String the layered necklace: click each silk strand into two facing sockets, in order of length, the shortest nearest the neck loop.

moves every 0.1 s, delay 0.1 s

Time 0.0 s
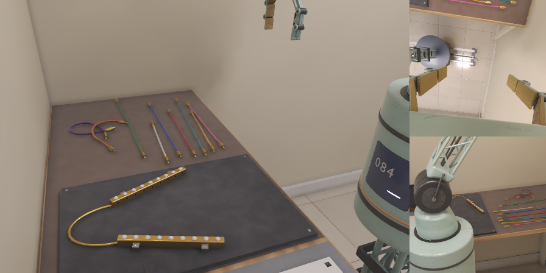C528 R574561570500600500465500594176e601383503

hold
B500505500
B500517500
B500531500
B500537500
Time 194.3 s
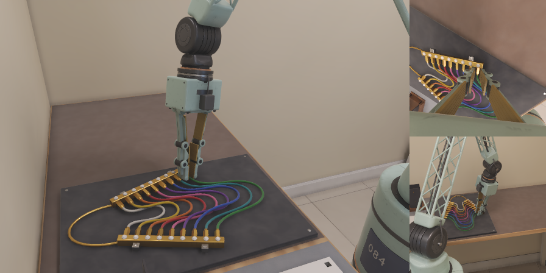C528 R495621436494596473573523564017e556438438

hold
hold
R500494501501500500500
R501486503501500500540
R501472505502500500540
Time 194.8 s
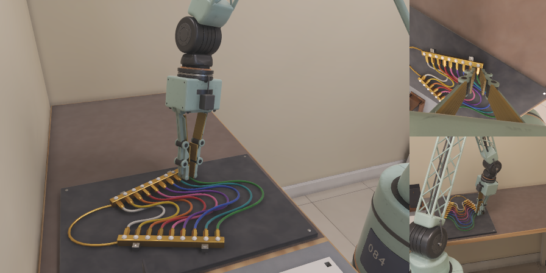C528 R495620436493596474573522564016e558436437

R501462504503500499540
R499457493505499498540
R495461480506499498540
R491469466507499498540
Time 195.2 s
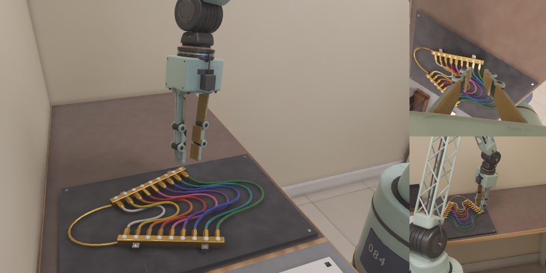C528 R495605436494598479573519566053e570428428

R489474457507500498540
R488478453507500498540
R488478453506499498540
R488478453506499498540
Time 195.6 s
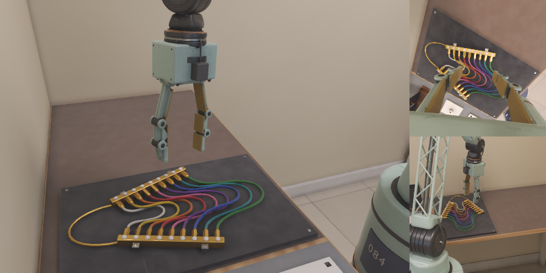C528 R491595421496599489574510567104e574425417

R487479454505499498540
R489481459504499498540
R492485468503500499529
R495491479
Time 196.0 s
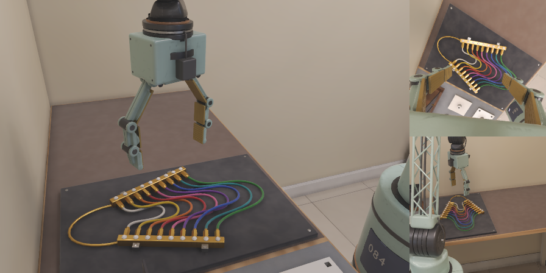C528 R486586401499600499573501568168e576424403

R497495489500500500500
R498499497
hold
hold
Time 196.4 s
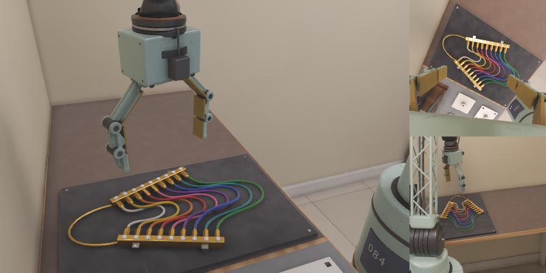C528 R485584397500600501573499568176e576424401

R500500500
hold
hold
hold
